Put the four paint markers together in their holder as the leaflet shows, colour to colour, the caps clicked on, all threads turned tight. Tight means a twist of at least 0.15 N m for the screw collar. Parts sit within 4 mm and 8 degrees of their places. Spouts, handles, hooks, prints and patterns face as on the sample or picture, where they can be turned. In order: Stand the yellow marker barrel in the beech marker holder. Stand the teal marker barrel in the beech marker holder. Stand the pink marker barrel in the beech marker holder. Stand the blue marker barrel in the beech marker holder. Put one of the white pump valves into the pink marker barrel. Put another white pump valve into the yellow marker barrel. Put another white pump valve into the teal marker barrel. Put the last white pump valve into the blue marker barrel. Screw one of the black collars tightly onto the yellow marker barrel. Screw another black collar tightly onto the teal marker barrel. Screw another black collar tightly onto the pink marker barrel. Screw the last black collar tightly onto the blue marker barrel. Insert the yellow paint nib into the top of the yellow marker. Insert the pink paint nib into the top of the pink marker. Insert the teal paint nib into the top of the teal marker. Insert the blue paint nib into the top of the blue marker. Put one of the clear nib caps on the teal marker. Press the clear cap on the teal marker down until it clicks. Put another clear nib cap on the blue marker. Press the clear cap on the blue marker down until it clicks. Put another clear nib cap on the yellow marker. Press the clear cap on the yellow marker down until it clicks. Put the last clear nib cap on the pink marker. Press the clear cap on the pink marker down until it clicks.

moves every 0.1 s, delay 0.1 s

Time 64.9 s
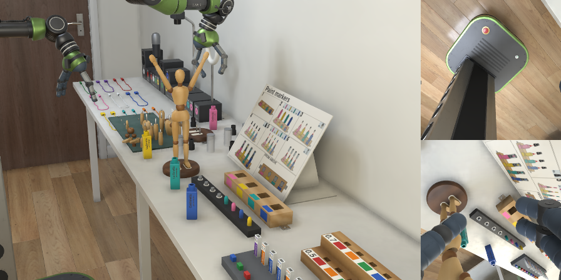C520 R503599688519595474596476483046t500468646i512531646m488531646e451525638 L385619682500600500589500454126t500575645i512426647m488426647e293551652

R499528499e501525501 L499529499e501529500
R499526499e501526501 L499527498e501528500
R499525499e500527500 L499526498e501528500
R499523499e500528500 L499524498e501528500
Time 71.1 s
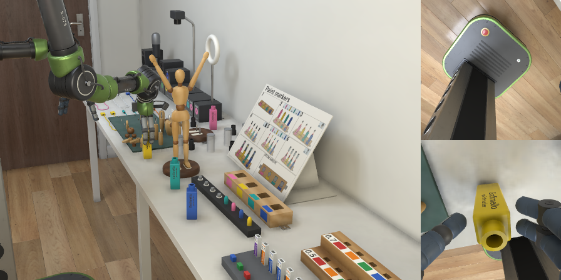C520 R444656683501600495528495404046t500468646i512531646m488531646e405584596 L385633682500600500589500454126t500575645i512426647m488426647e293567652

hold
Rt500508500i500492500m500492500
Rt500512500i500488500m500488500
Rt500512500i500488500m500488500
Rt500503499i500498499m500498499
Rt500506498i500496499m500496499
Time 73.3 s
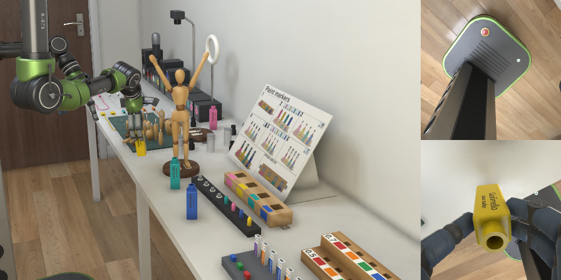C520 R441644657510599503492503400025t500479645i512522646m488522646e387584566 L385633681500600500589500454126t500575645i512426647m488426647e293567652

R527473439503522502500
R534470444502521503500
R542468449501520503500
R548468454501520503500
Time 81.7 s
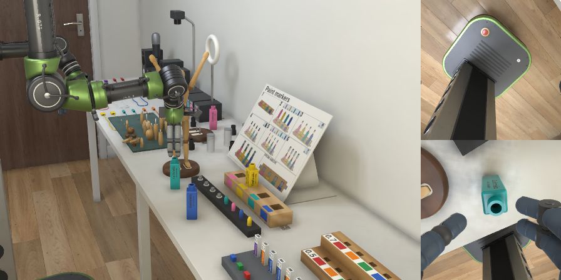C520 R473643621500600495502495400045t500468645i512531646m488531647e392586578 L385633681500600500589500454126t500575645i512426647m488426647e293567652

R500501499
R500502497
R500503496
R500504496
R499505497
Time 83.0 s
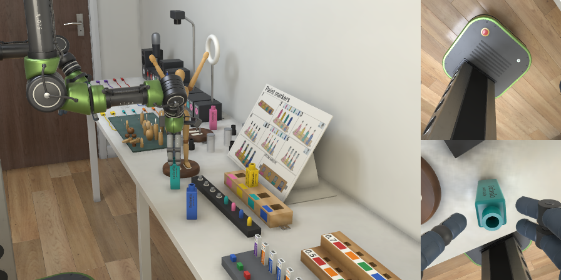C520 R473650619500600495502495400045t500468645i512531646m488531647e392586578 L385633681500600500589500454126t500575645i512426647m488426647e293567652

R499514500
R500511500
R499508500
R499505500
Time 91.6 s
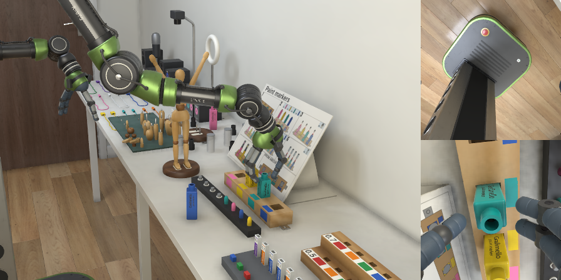C520 R540646586495600498407495463046t500468645i512531646m488531647e442574580 L385633681500600500589500454126t500575645i512426647m488426647e293567652

R501436524492498513500
R502436528491498514500
R501436531490498515500
R501437533489498515500
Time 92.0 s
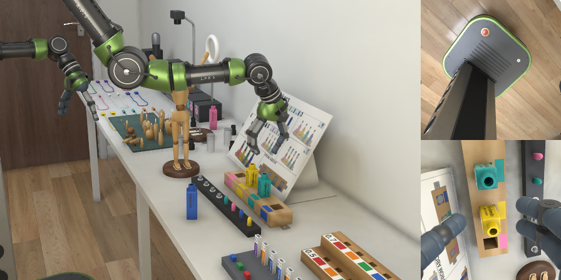C520 R541629592484598491409482462046t500468645i512531646m488531647e447570584 L385633681499600500589500454126t500575645i512426647m488426647e293567652

R500437533488498516500
R499439533488499516500
R499445530489499515500
R498452526491499513500
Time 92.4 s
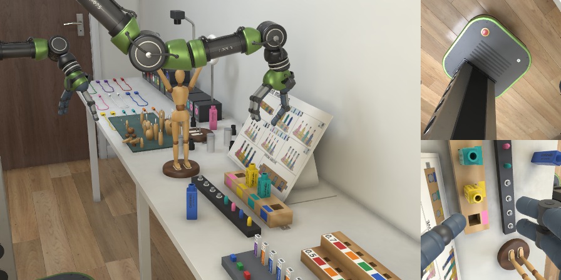C520 R541609603468592478415462464046t500468645i512531646m488531647e459560592 L385633681500600500589500454126t500575645i512426647m488426647e293567652

R498463520493499510500
R498473514495499507500
R498484508
R499491504498500502500
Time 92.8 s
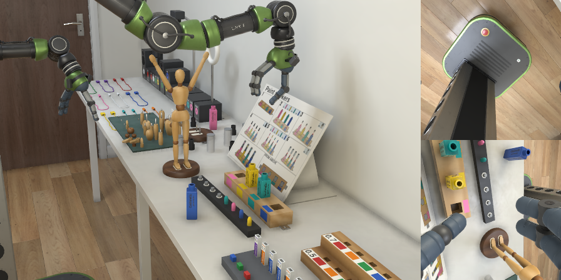C520 R540595610457585470421448467046t500468645i512531646m488531647e467549598 L385633681500600500589500454126t500575645i512426647m488426647e293567652

hold
R499498500
hold
hold
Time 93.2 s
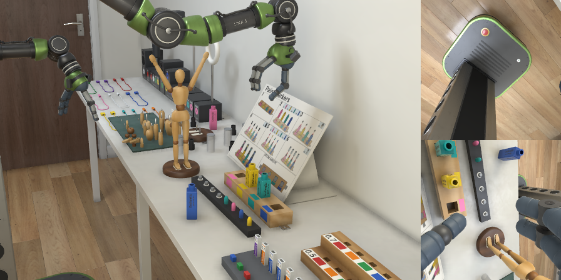C520 R540593611455584469422446468046t500468645i512531646m488531647e469547600 L385633681500600500589500454126t500575645i512426647m488426647e293567652

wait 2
B503505506
B509515517
B516527530
B522537540
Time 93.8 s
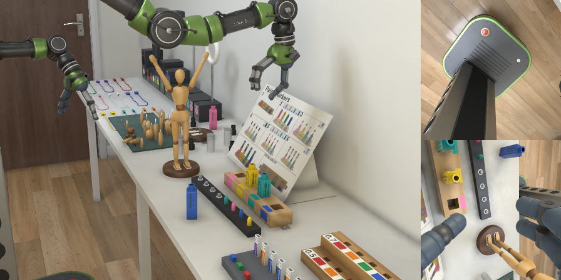C520 R541594616456584468423447466046t500468645i512531646m488531647e469547605 L384633683499600501590501456126t500575645i512426647m488426647e292567653

B526545550
B530552557
B532557562
B532559564
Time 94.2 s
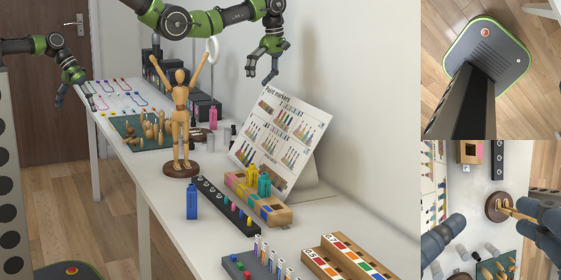C520 R539594672462584461429446454046t500468645i512531646m488531647e469547654 L374634713499600500596501471126t500575645i512426647m488426647e287567669

B531558565
B530555562
B529551557
B525544549
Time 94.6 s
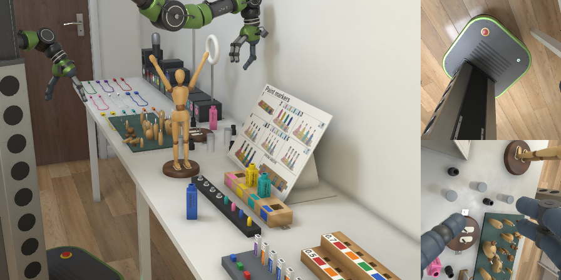C520 R527594725469584455437446444046t500468645i512531646m488531647e463547690 L358633739500600500599500487126t500575645i512426647m488426647e280566680

B521535540
B515525529
B509514517
hold
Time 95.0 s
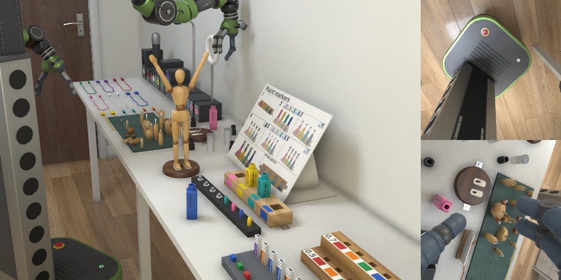C520 R513593764475584451444446437046t500468645i512531646m488531647e454548721 L343634758500600499600500499126t500575645i512426647m488426647e274566689

hold
L501499497
hold
hold
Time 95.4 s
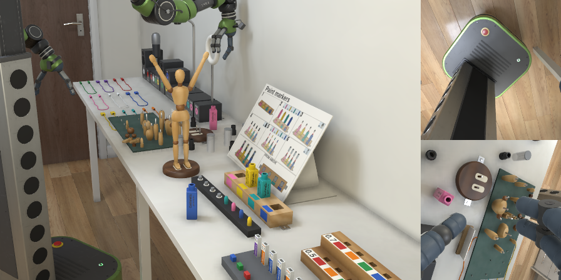C520 R513593765475584452445447436046t500468645i512531646m488531647e454548723 L342633757500600500600500500126t500575645i512426647m488426647e273566689

hold
hold
hold
hold
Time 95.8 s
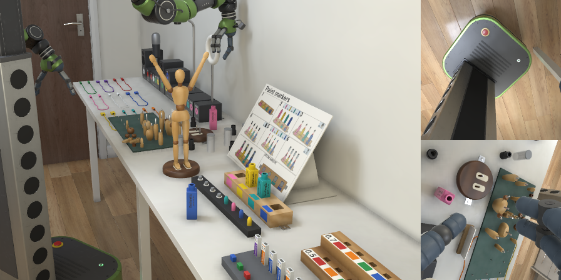C520 R512593767475584452445446436046t500468645i512531646m488531647e454547723 L342634759500600500600500500126t500575645i512426647m488426647e273566690

hold
hold
hold
hold
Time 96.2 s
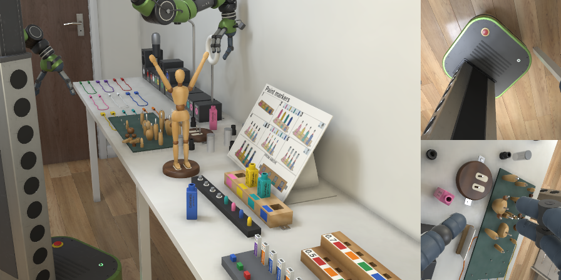C520 R512594766475584452445446436046t500468645i512531646m488531647e454547723 L342633758500600500600500500126t500575645i512426647m488426647e273566689

R499503497503498500500
R500509492507495500500
R500518486513490499500
R500527482519485499500
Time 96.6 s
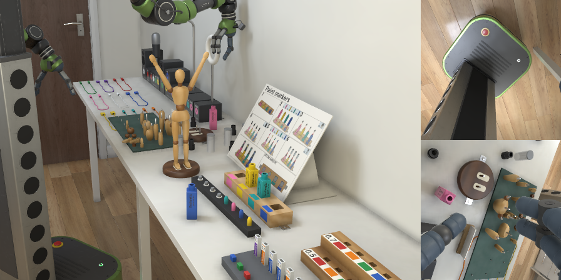C520 R513595766476585453446448433046t500468645i512531646m488531647e453549722 L342633758500600500600500500126t500575645i512426647m488426647e273566690

R497538481524479498500
R494548482526474498500
R489557490526470497500
R485562499524469496500
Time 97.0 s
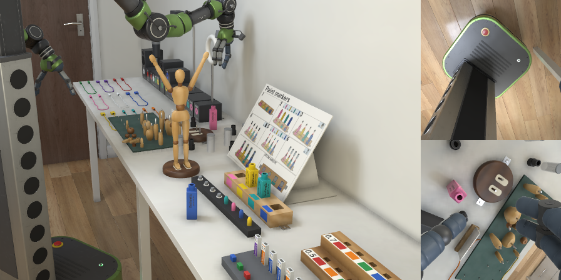C520 R513606760485594470462467414046t500468645i512531646m488531647e447563710 L342633758500600500600500500126t500575645i512426647m488426647e273566689

R483564511521469496500
R483562518516471495500
R485557522510475496500
R488550521505480496500
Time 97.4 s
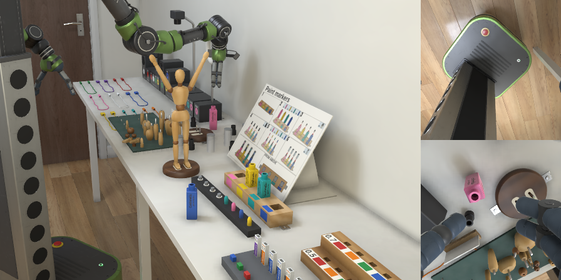C520 R508629764497600492497492400046t500468645i512531646m488531647e438572701 L342633758500600500600500500126t500575645i512426647m488426647e273567690

R493538514502487497500
R496528507
R497516502
R498508500501499500500
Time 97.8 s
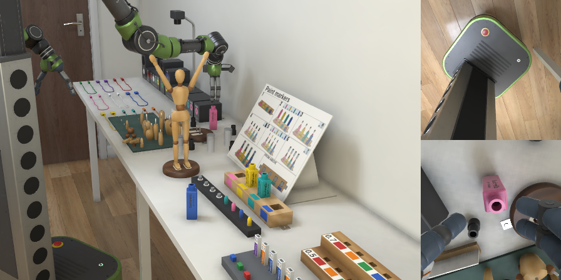C520 R506641768501600494511494401046t500468645i512531646m488531647e439570703 L342633758500600500600500500126t500575645i512426647m488426647e273567690

hold
hold
hold
R499499498
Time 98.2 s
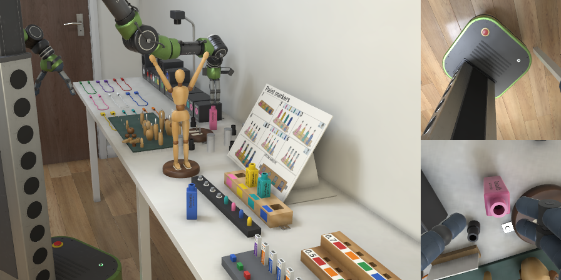C520 R505643768501600495512495401046t500468645i512531646m488531647e439570703 L342633758500600500600500500126t500575645i512426647m488426647e273567690

R499500497500499500500
R499500495
R499501494500498500500
R498502494
R498503495500498500500
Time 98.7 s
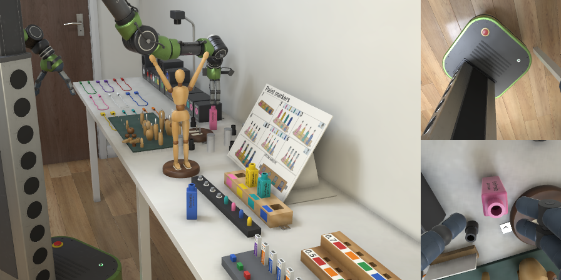C520 R505643767501600495513495401046t500468645i512531646m488531647e439571702 L342633758500600500600500500126t500575645i512426647m488426647e273567690

R499504496
R499505498
R499507499
R499510499
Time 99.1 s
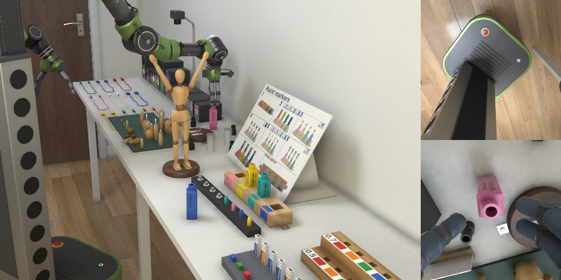C520 R505645766501600495515495401046t500468645i512531646m488531647e439571702 L342633758500600500600500500126t500575645i512426647m488426647e273567690

R499513499
R499515499
R500516499
R499516500
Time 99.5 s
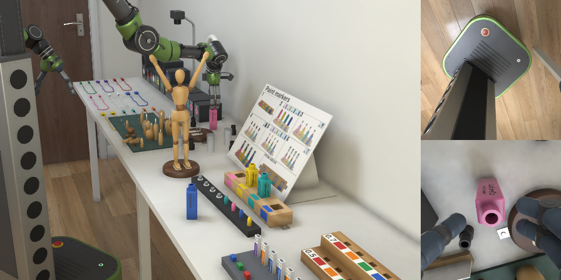C520 R505649766501600495515495401046t500468645i512531646m488531647e440570702 L342633758500600500600500500126t500575645i512426647m488426647e273567690

R499515500
R499513500
R499511499
R500508499
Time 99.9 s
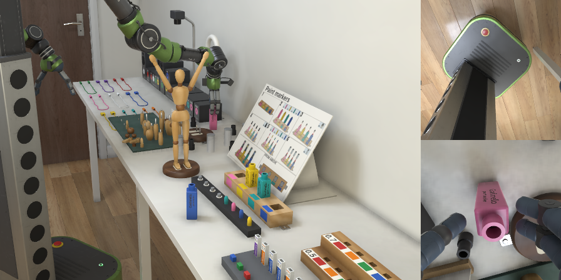C520 R505654766500600495515495401046t500468645i512531646m488531647e442568704 L342633758500600500600500500126t500575645i512426647m488426647e273567690

hold
hold
hold
R499499500
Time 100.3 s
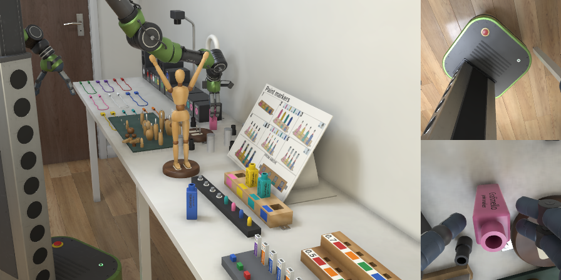C520 R505656766501600495515495401046t500468645i512531646m488531647e442568704 L342633758500600500600500500126t500575645i512426647m488426647e273567690

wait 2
Rt500508500i500492500m500492500
Rt500512500i500488500m500488500
Rt500512500i500488500m500488500
Rt500503499i500498499m500498499
Rt500506498i500496499m500496499
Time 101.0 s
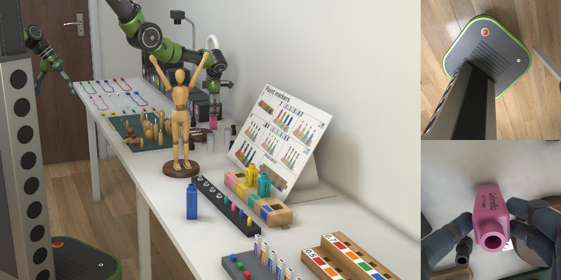C520 R505656766501600495515495401027t500478646i512522647m488522647e442568704 L342633758500600500600500500126t500575645i512426647m488426647e273567690

Rt500511496i500492497m500492497
Rt500512496i500490497m500490497
Rt500512496i500490497m500490497
hold
Rm500490497
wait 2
R500492499
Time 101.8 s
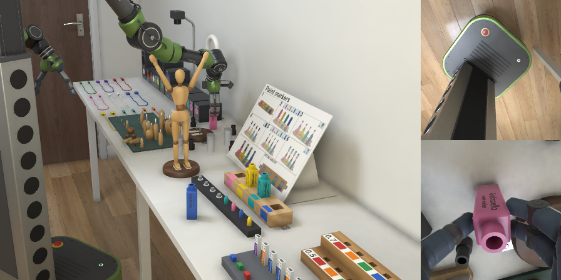C520 R505656766501600495515495401025t500479645i512522646m488521646e442568704 L342633758500600500600500500126t500575645i512426647m488426647e273567690

R501483498500501500500
R503470495499503501500
R505460491499505502500
R508450487498508503500
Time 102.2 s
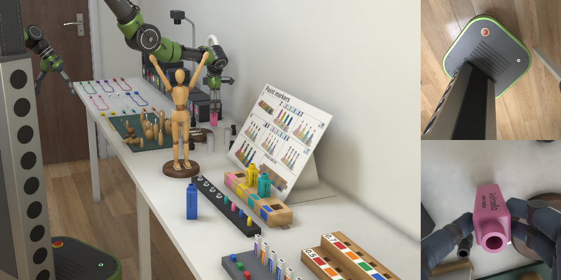C520 R506651765500600495513495401025t500479645i512522646m488521646e441569703 L342633758500600500600500500126t500575645i512426647m488426647e273567690

R510442484498509504500
R511437483497510504500
R511435482496511504500
R511434483495511504500
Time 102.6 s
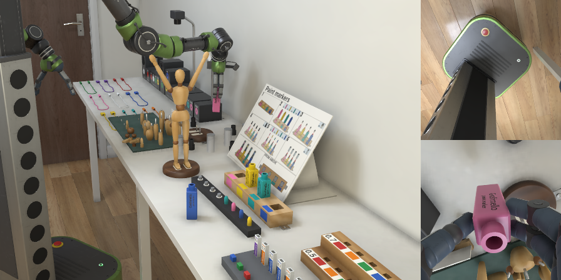C520 R510630760495600492502493400025t500479645i512522646m488521646e440571699 L342633758500600500600500500126t500575645i512426647m488426647e273567690

R510433484494511504500
R510433485494511505500
R510433485493511505500
R510433486493512505500
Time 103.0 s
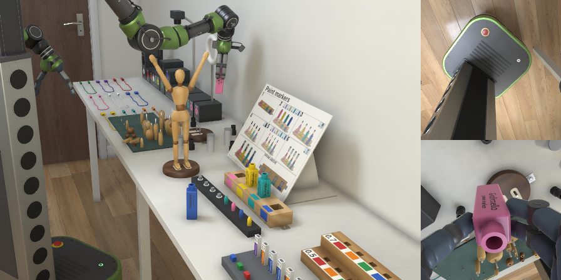C520 R513611755490599488492487401025t500479645i512522646m488521646e443569700 L342633758500600500600500500126t500575645i512426647m488426647e273567690

R509433486492512505500
R509433486491512505500
R509435486491511506500
R508441487491510506500
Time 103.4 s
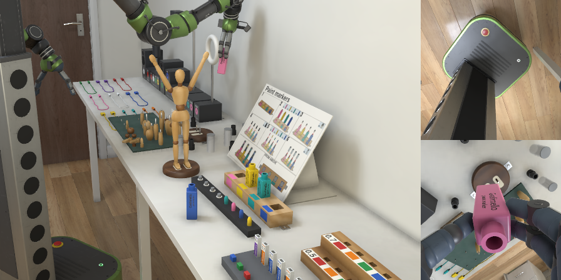C520 R516590751482597481480478405025t500479645i512522646m488521646e451563703 L342633758500600500600500500126t500575645i512426647m488426647e273567690

R506449489492508506500
R504461491493507505500
R502471494495505503500
R501482496
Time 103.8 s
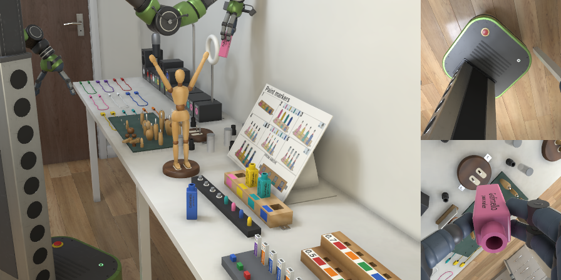C520 R518574747474593475473469409025t500479645i512522646m488521646e459554706 L342633758500600500600500500126t500575645i512426647m488426647e273567690

hold
hold
hold
hold
B500499499
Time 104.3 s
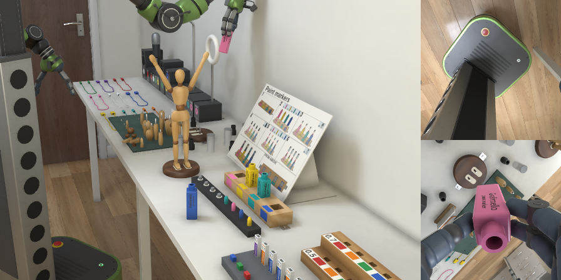C520 R519571747473593474471467410025t500479645i512522646m488521646e461552707 L342633758500600500600500500126t500575645i512426647m488426647e273567690

B497493492
B491481479
B483467465
B477456453
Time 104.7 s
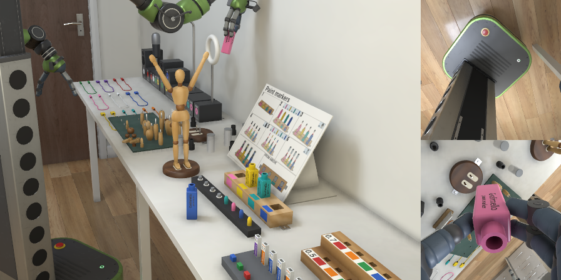C520 R522571737473593474468466412025t500479645i512522646m488521646e463552701 L347634755500600499600500496126t500575645i512426647m488426647e275566688

B473448444
B472445440
B473447442
B475453448
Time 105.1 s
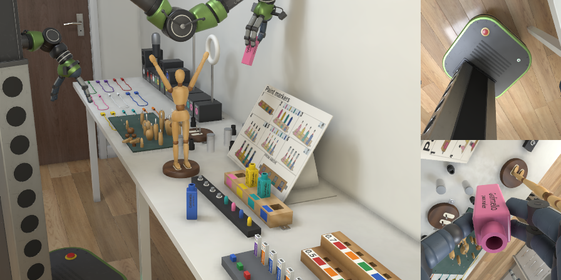C520 R540572683468593480454467417025t500479645i512522646m488521646e474552662 L369633729499600500598501480126t500575645i512426647m488426647e285566678

B480462457
B487474470
B494488485
hold
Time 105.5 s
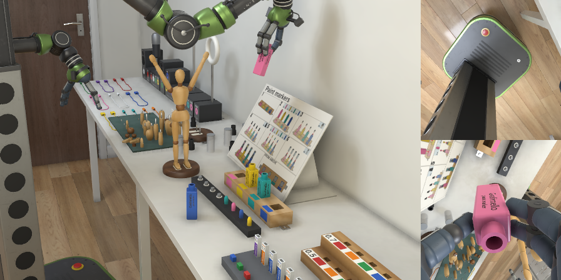C520 R545571646466593484445467423025t500479645i512522646m488521646e478552629 L381633711499600501595501469126t500575645i512426647m488426647e294567667

hold
hold
hold
hold
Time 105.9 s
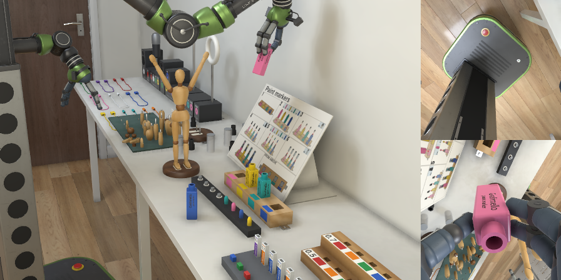C520 R545571649467593483445466423025t500479645i512522646m488521646e478552628 L380634713500600500595500469126t500575645i512426647m488426647e294567668

hold
hold
hold
hold
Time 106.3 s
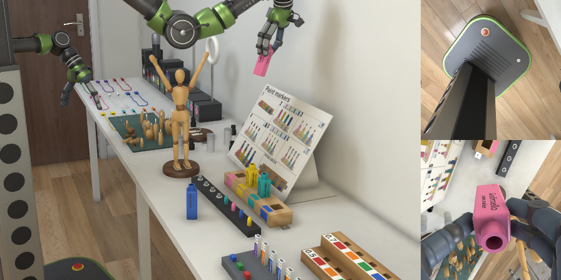C520 R545571646466593484445467423025t500479645i512522646m488521646e478552627 L381633712499600500595501469126t500575645i512426647m488426647e294566668

hold
hold
hold
R498505494501501499500
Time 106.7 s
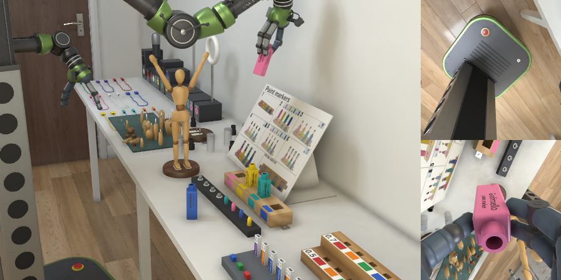C520 R545571647466593484445467423025t500479645i512522646m488521646e478552627 L381633712500600500595500469126t500575645i512426647m488426647e294567668

R497512489503503498500
R496523481505506497500
R494532473506508496500
R491543466507510495500
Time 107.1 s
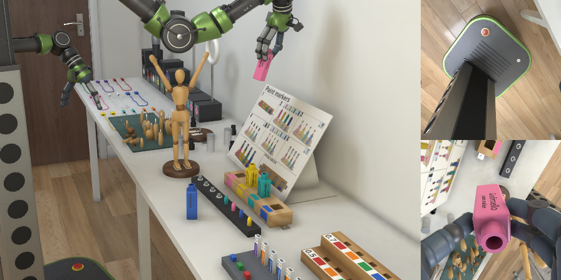C520 R544578643468594489441471425025t500479645i512522646m488521646e474557623 L381633712500600500595500469126t500575645i512426647m488426647e294567668

R489550462508512494500
R485556463507513493500
R482559466505514492500
R477561472502514491500
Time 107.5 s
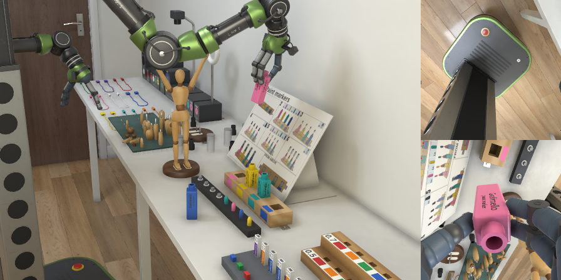C520 R541593632473596500431481431025t500479645i512522646m488521646e465565617 L381633712500600500595500469126t500575645i512426647m488426647e294567668

R475562477499515490500
R473562481497515490500
R472563483495515490500
R473563485495514491500t500510497i500490497
